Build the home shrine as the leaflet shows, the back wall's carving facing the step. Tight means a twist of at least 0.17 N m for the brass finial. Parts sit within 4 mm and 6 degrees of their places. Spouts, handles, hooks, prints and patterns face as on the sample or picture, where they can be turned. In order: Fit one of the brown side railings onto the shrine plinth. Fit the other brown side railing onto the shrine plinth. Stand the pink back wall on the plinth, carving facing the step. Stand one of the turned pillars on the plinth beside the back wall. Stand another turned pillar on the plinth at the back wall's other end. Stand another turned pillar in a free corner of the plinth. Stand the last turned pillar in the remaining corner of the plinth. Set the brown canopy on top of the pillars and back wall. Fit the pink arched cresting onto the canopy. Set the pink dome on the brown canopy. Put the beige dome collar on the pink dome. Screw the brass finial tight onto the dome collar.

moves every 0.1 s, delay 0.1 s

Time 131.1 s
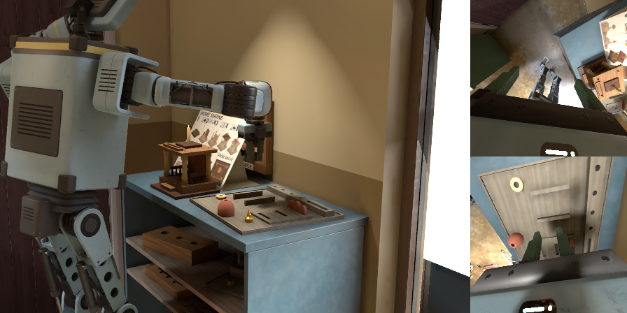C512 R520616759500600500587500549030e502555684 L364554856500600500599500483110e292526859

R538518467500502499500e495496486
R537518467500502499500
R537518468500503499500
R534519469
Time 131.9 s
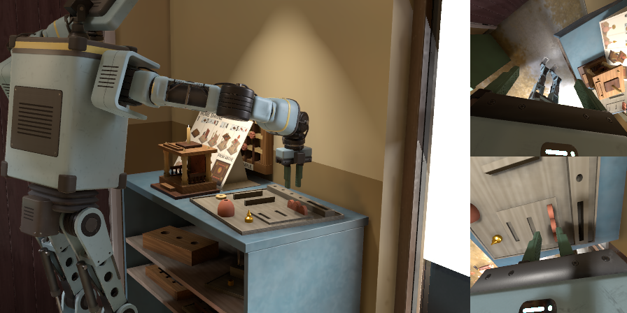C512 R549633733499600500590501543030e500556677 L364554856500600500599500483110e291526858

R501515499
R500508500
hold
hold
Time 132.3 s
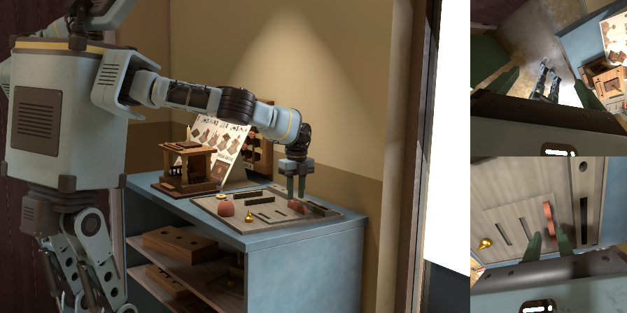C512 R551640731500600500590500543030e500558679 L364554856500600500599500483110e291526858

hold
hold
R503509501
R506518502
R505522502
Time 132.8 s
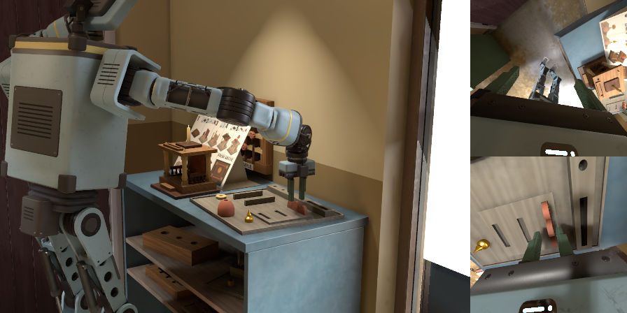C512 R551643731500600501590500543030e500559680 L364554856500600500599500483110e291526858

R502519501499500500500
R500512500
hold
hold
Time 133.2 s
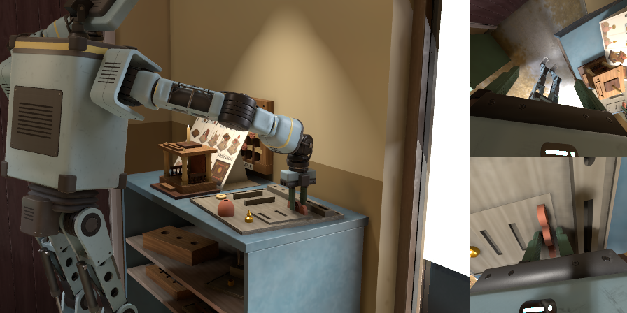C512 R552650732500600500590500543030e501563684 L364554856500600500599500483110e291526858

R500499500500500500470
hold
hold
hold
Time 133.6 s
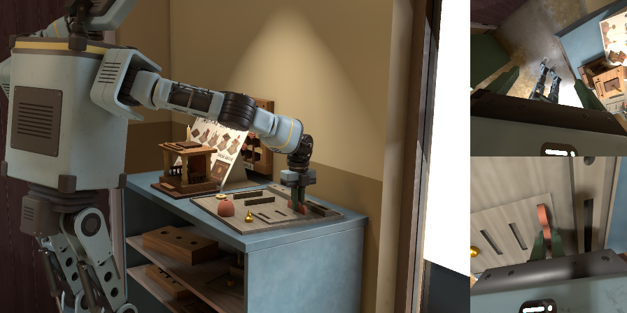C512 R552649732500600499590500543011e501563683 L364554856500600500599500483110e291526858

hold
hold
R500491501
R498481502
R491474506
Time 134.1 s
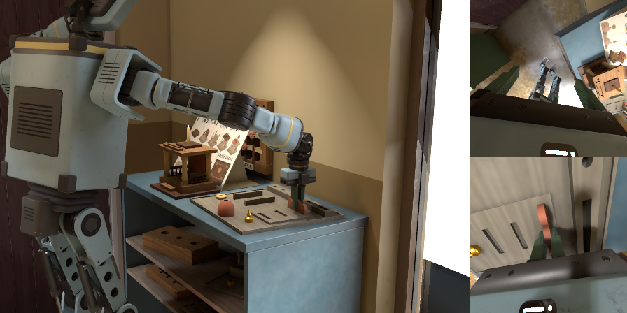C512 R552647732500600500590500543011e501562683 L364554856500600500599500483110e291526858

R482473511
R472475519501499500500
R464479523e500490494
R460480526500499501500
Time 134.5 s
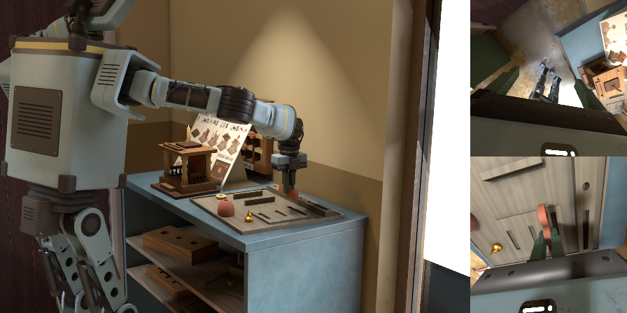C512 R543636738501600500590499544011e500558678 L364554856500600500599500483110e291526858

R458480528
R458479528500499501500
R458479528500498501500
R458479528
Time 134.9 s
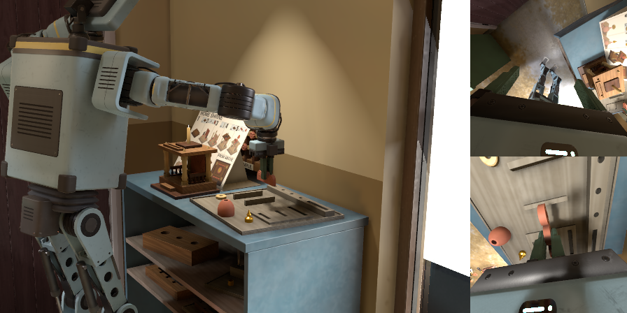C512 R528628749501600500589499545011e500555678 L364554856500600500599500483110e292526859

R457479529500499501500
R458479528
R458479528500499501500e506497523
R458479528500498500500
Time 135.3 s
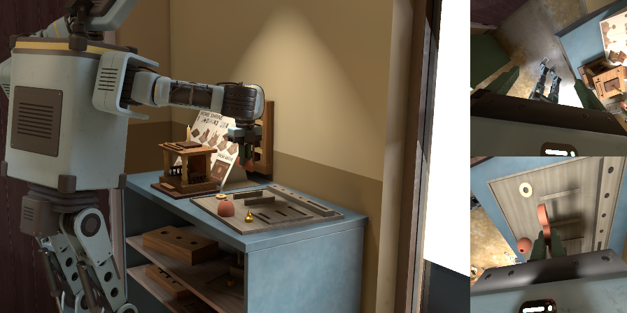C512 R507617763500600500589500546011e502556684 L364554856500600500599500483110e292526859

R458479528
R458480528
R458479529500499501500
R457482529
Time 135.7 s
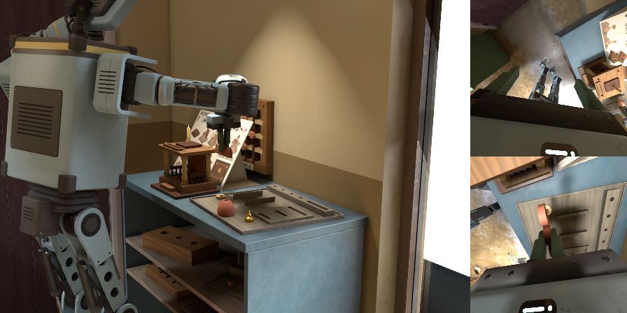C512 R489608775500600500588499548011e505555697 L364554856500600500599500483110e291526858

R457484529500499500500e500496545
R457487529500498500500e498495547
R455489530e494497550
R455490530e490498550
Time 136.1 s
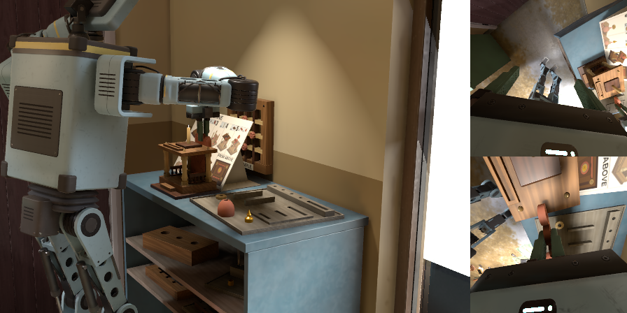C512 R470602788500600500587500550011e505554717 L364554856500600500599500483110e292526859

R456489530500499500500
R458491528
R462494525500499500500
R470505520
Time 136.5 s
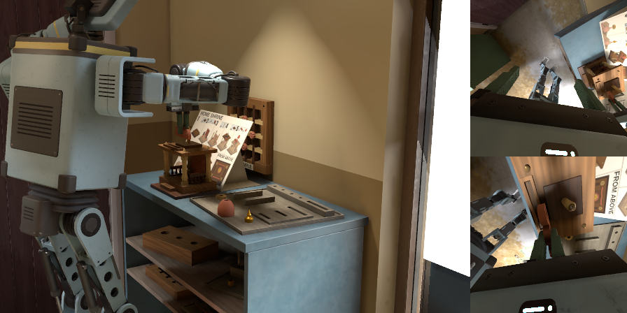C512 R451598801500600499586500551011e500553739 L364554856500600500599500483110e291526859

R479516514
R489519507
R497514502501499500500
R500508500
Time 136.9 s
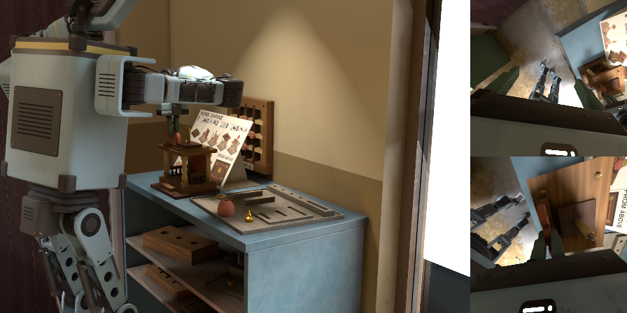C512 R443603806500600500586500551011e495556749 L364554856500600500599500483110e291526859

hold
R500500500
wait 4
R501501499
R501503499
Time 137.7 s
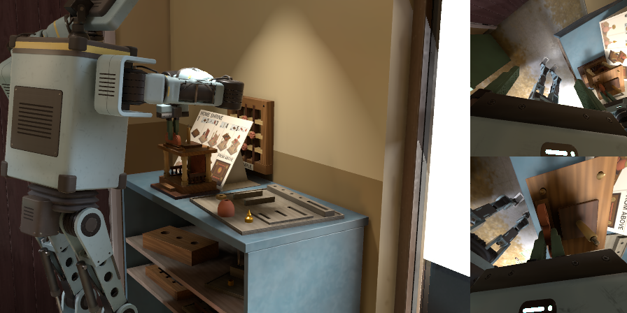C512 R443605806500600500585500552011e495557749 L364554856500600500599500483110e291526859

R501504499
R501504499
R500505499
R500505499
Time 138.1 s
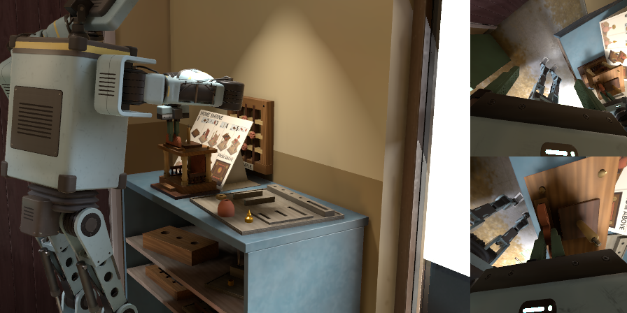C512 R444606806500600500586500552011e495558748 L364554856500600500599500483110e291526859

R500505500
R500505500
R500506500
R500506499
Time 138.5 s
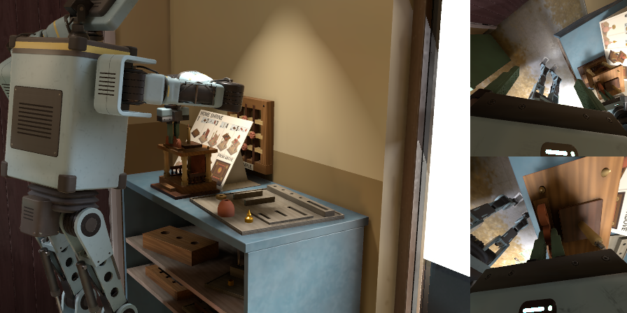C512 R444608806500600500586500552011e495559748 L364554856500600500599500483110e291526858

R500507499
R500508499
R500508499
R501510498
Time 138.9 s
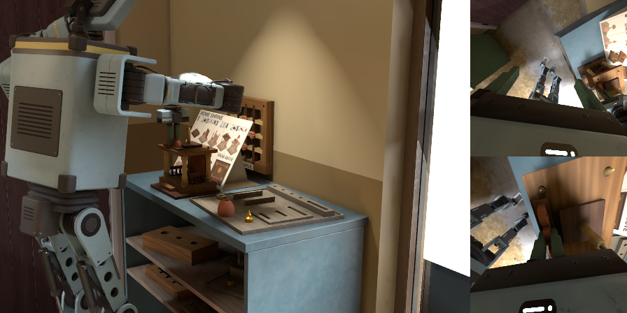C512 R444609805500600500586500552011e495560748 L364554856500600500599500483110e291526858

R501511498
hold
hold
R500505500e501499500
R500500500
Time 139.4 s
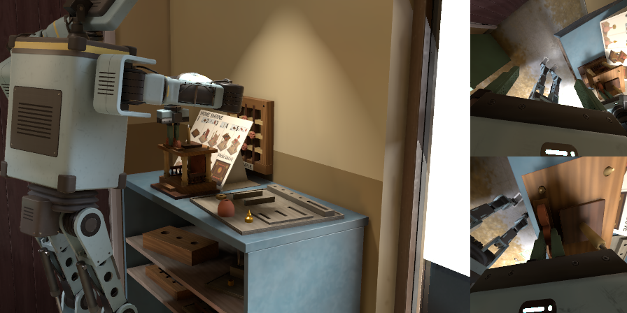C512 R444609805500600500586500552011e495560747 L364554856500600500599500483110e291526859

R500499500
R500499500500500501519
hold
hold
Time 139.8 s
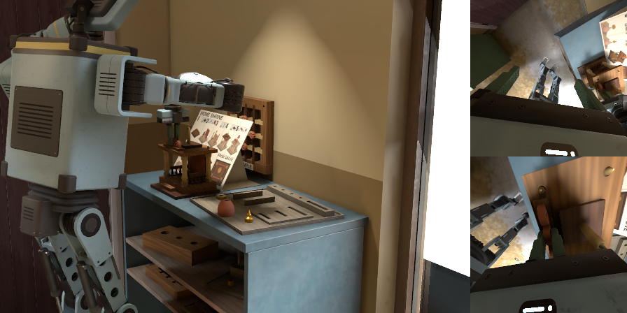C512 R444609805500600500586500552021e495559748 L364554856500600500599500483110e292526859

R500500501
hold
R500500500
hold
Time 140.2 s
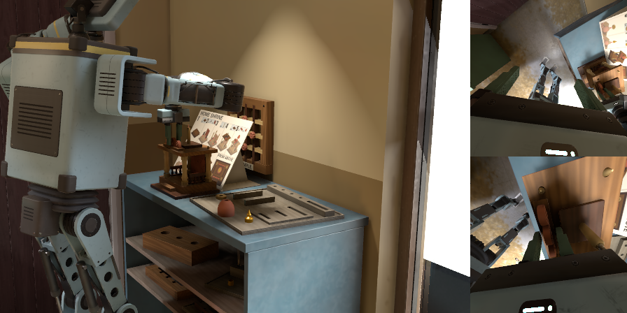C512 R444609806499600500586501552030e495559748 L364554856500600500599500483110e291526859

hold
hold
R500491500
R500480500500500500540
R500468501500500500540
